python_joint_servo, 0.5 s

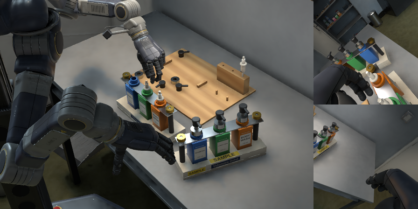R joints 106 57 -40 99 81 -108 -35, 270 -521 384, 0 0 -100, 98 20 0, 96, tips 15 -12 123, 21 106 124, 4 106 125, -13 107 122, -28 104 102. L joints 65 43 -100 111 58 -58 -26, 386 55 190, 7 -8 -99, -37 93 -10, 22, tips 15 -28 124, 24 -64 125, 6 -65 125, -10 -41 60, -21 -40 55. Torso joints 704. Base. Camera 212 -1287 1160, 10 77 -63, 98 -19 -7
right.servo_j([1.857, 0.996, -0.701, 1.722, 1.411, -1.890, -0.613])
right.gripper.move(0.096)
right.move_thumb(0.015, -0.012, 0.123)
right.move_index(0.021, 0.106, 0.124)
right.move_middle(0.004, 0.106, 0.125)
right.move_ring(-0.013, 0.107, 0.122)
right.move_little(-0.028, 0.104, 0.102)
left.servo_j([1.137, 0.743, -1.749, 1.932, 1.011, -1.017, -0.456])
left.gripper.move(0.022)
left.move_thumb(0.015, -0.028, 0.124)
left.move_index(0.024, -0.064, 0.125)
left.move_middle(0.006, -0.065, 0.125)
left.move_ring(-0.010, -0.041, 0.060)
left.move_little(-0.021, -0.040, 0.055)
torso.move(0.704)
base.move(0.000, 0.000, 0.000)

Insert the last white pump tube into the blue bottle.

right.servo_j([1.859, 0.996, -0.700, 1.723, 1.412, -1.891, -0.613])
left.servo_j([0.869, 0.789, -1.462, 1.703, 0.897, -1.022, -0.152])
left.gripper.move(0.024)
left.move_thumb(0.016, -0.028, 0.124)
left.move_index(0.024, -0.067, 0.125)
left.move_middle(0.006, -0.067, 0.125)
left.move_ring(-0.010, -0.039, 0.064)
left.move_little(-0.022, -0.040, 0.059)
